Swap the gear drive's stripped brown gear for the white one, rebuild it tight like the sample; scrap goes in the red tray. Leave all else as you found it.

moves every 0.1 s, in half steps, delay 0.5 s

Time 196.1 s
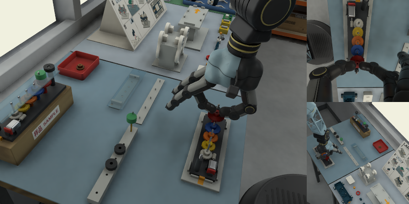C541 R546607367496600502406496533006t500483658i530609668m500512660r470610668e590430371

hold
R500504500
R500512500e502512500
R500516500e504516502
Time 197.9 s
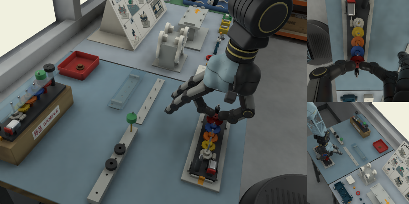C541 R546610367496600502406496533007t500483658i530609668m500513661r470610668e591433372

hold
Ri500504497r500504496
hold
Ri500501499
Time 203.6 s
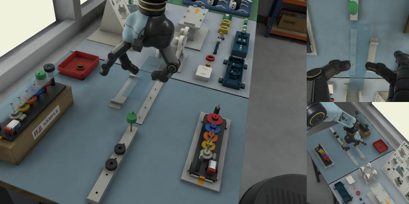C541 R504601391498600501406498533036t500470658i530602673m500529660r470608670e583445391

R573500428r500497501
R571500430
R560502441
R548506455
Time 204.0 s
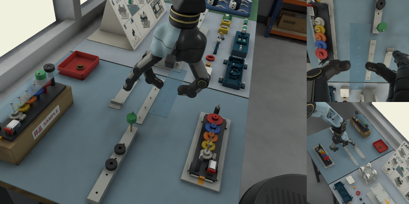C541 R520600376498600501406498533036t500470658i530600674m500529660r470605672e589437382

R529514473
R513522489
R504516498
R500506500
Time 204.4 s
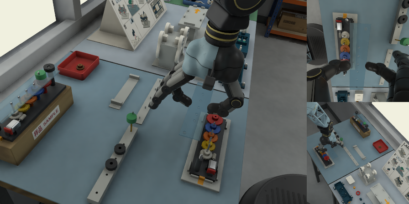C541 R535600361498600501406498533036t500470658i530600674m500529660r470600674e594431372

hold
hold
hold
R500508500e502510504
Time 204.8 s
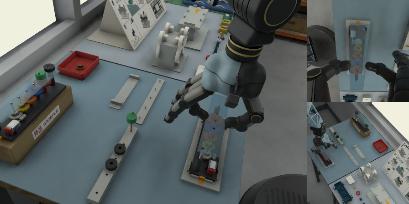C541 R542603354498600501406498533036t500470658i530600674m500529660r470599674e594430367

R500522500e502524502
R500532500e502532502
R500526500e502528500
R500512500
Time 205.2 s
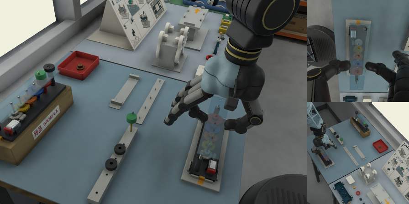C541 R542604354499600501406499533036t500470658i530600674m500529660r470600673e593431367

R500502500
hold
hold
hold
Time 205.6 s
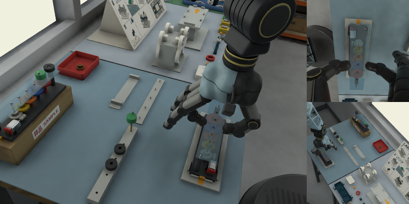C541 R542608354499600501406499533036t500470658i530600674m500529660r470600673e593435368

Rm500496499
Rt500501500m500499500
Rt500499500m500501500
hold
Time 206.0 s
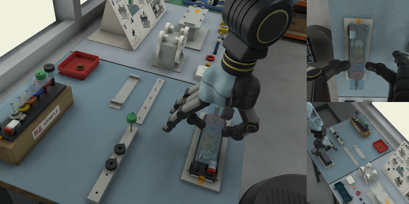C541 R542609354499600501406499533036t500470658i530600674m500529660r470600673e593437368

Rt500498500m500502500
Rt500497500i500504498m500502500r500505498
Rt500496500i500514492m500503500r500513493
Ri500516490r500515490
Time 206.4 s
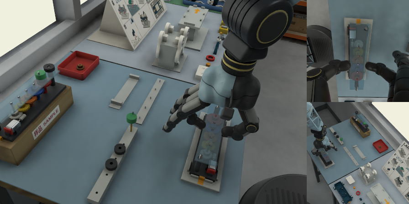C541 R542609354499600501406499533036t500470658i530600674m500529660r470600673e593437368

Ri500516489r500516489
Ri500512491r500512491
Ri500508493r500508494
Ri500505496r500505496
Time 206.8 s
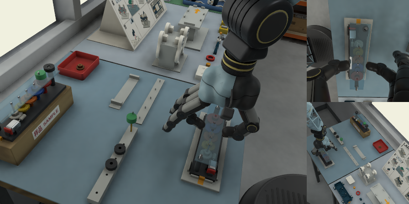C541 R542609354499600501406499533040t500468658i530602673m500531660r470602672e593437368

hold
Rr500502498
hold
R500498500t500503500m500498500
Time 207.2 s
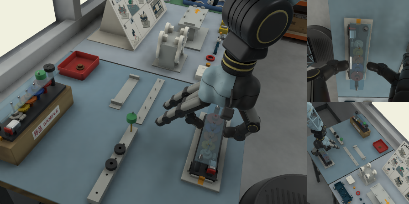C541 R542609354499600501406499533044t500466658i530621660m500532660r470620660e593437368

R500482500t500506500m500495500
R498464500
R490464499t500505500m500495500
R474478497m500496500
R447490492500500500500t500499500m500498500r500500501
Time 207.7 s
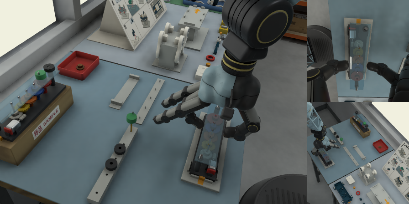C541 R542609354499600501406499533044t500466658i530625657m500533660r470624657e593437368

R422496486t500500499i500497502m500497499r500496504
R408498484t500501500i500500499m500499500r500501500
R402500484500500502500t500501500i500501499m500498500r500499500
R402500484t500501500i500497503m500497500r500498502
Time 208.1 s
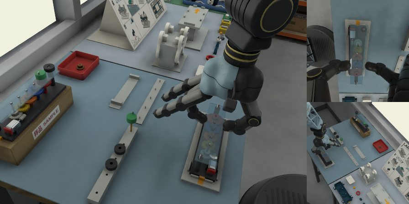C541 R541604354498600501405498533034t500471658i530625657m500528660r470624657e597434368

R402502484i500501499m500499500r500501499
R400508482500500504500t500501500m500501500r500505496
R402516484e447550496
R414526485r500502498e447554498
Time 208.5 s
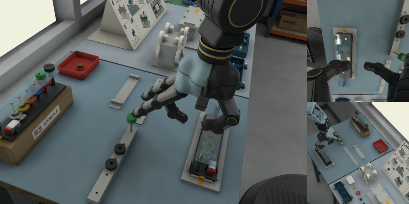C541 R527603351499600501406498533030t500471657i530622659m500525660r470623658e591438368

R428536489r500501499e451552495
R453540493e461542492
R477538496e473530493
R494524499500500504500e487514495
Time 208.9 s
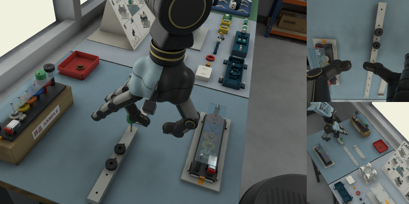C541 R505603348498600501406498533028t500472658i530623658m500523660r470622659e581447367

Re498504496
hold
R500500500
R500502500
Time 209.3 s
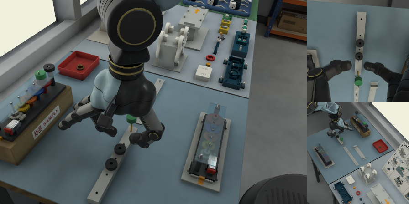C541 R490610345498600501406497533029t500473658i530624657m500524660r470625657e570458366

R500514500
R502526500
R500534500
R500530500
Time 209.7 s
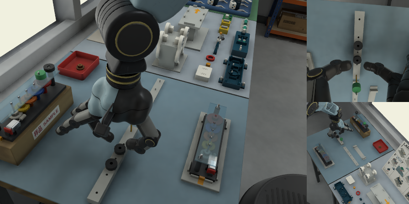C541 R489613345496600501406496533029t500473658i530624657m500524660r470625657e569460365

R500518500
hold
hold
Rt500502500m500499500
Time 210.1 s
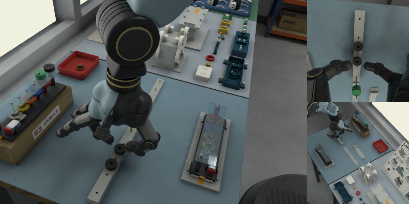C541 R489616345496600501406496533029t500473658i530624657m500524660r470625657e567461365

Rt500505500m500495500
hold
Rt500504500m500495500
Rt500499500m500499500
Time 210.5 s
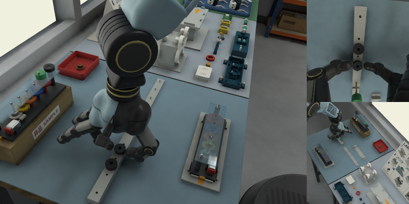C541 R489620345496600501406496533029t500473658i530624657m500524660r470625657e566464364

Rt500500499i500497503m500498498r500496503
R502496500i500496504r500494505
R502476502t500502499i500494505m500497499r500493506
R504450502500498500500i500492506r500493506
R515430508500492500500i500492506r500493505
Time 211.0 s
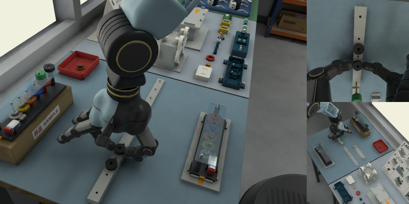C541 R489620345496600501406496533022t500476658i530624657m500521660r470625657e566464364

R532428517500484500500i500494505r500496503
R557438530500478500500i500495504r500497502
R580452538500472498500m500497499r500497502e563442544
R593468546502468498500e563448548
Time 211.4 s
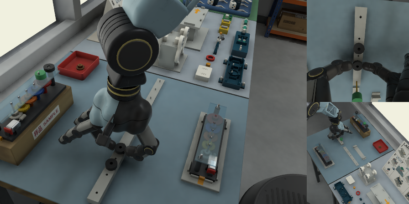C541 R489619345496600501406496533022t500476657i530621660m500520659r470620661e567462365

R598482550502466498500e561454546
R602494550500464498500e559460544
R602498550500464498500
R602500552500464498500
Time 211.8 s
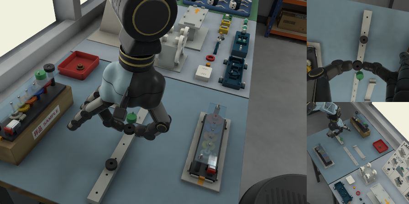C541 R496604348495600501403495523021t500476658i530613666m500520660r470613666e577451368

R600500550500466498500
R598502548500470498500
R591502545500476498500
R572504535500484498500
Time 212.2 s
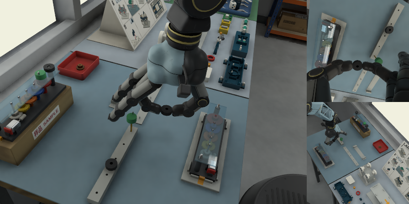C541 R516600358495600500400495498021t500476658i530611668m500520660r470611668e590440378

R549506525500490498500
R526506513
hold
hold
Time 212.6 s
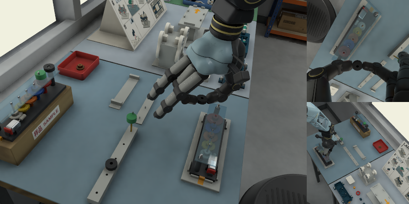C541 R538600369495600499404495473021t500476658i530611668m500520660r470611668e603434385

hold
R500510500500500498500
R500520500
R498522500
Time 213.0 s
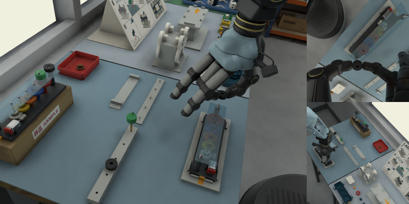C541 R549601374495600498407495464021t500476658i530611668m500520660r470611668e609431388

R500516498
R500508498
hold
hold
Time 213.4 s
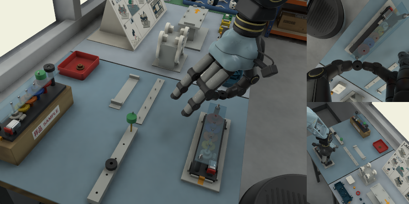C541 R549601374496600498407496465021t500476658i530611668m500520660r470611668e608432389

hold
R500504500
R500512500e502512502
R500520500e504522502
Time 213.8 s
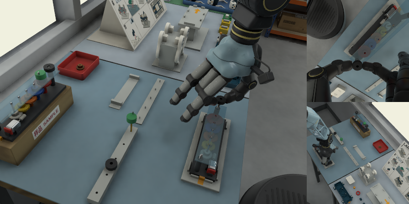C541 R549605374497600498407496465021t500476658i530611668m500520660r470611668e605434389

R502516500e504518502
Re502506500
hold
hold
R500502502500544500500t500503499m500496498
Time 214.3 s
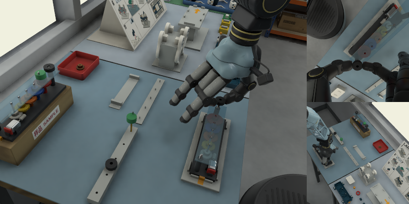C541 R549606374496600498407496465021t500476658i530611668m500520660r470611668e604435389

R500500502500590500500t500505498i500498501m500493497r500498501
R500500498500610500500t500507497i500495503m500489495r500495503
R500500500500610500500i500493504m500489495r500492505
R500500502500608500500t500507497i500492505m500489495r500492505
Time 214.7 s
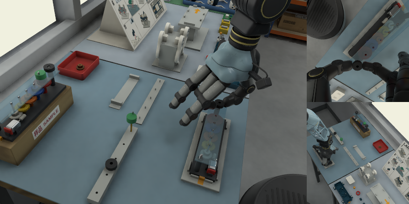C541 R549608374496600498407496465021t500476658i530611668m500520660r470611668e605437389

R500500502500608500500i500492504r500492504
R500498502502610500500i500493504r500494503
R500498500502610500500i500495502r500495502e490500447
R502500500502608500500i500495502r500496502
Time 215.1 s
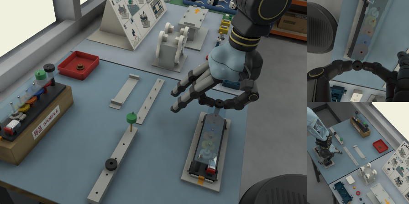C541 R549608374496600500401496516019t500477657i530609669m500519659r470609669e603435380

R502500502500608500500
R502500500500608502500
R502500500500608502500
R502500500500608500500
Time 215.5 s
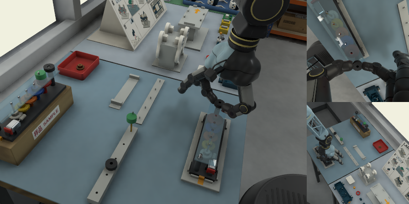C541 R549608375498600503444497583019t500477657i530600674m500519659r470599674e601435368

R500500498500608498500
R500500498502608500500
R500500498502608500500
R502500498500608500500e492510465
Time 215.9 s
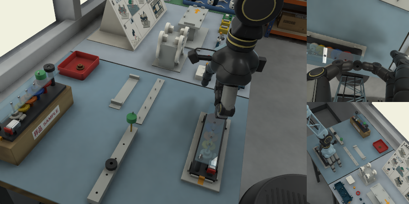C541 R549608375501600504521496598019t500477657i530595676m500519659r470595676e599436358

R500500500498602500500t500505498m500492497
R500500500500568500500t500502499m500497499
R500500500500528500500t500499500m500501500
R502500500500504504500
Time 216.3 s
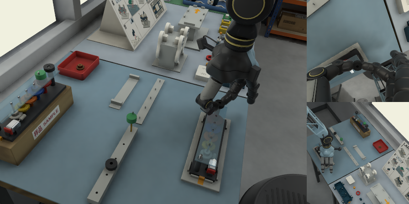C541 R550608375503600502585496552019t500477657i530595676m500519659r470595676e597437348

R502500500501492508500t500499500
R502498500501454508500t500499500m500501500
R500498502500416504500t500497500m500503500
R500500504500396500500t500494500i500510495m500507500r500510495
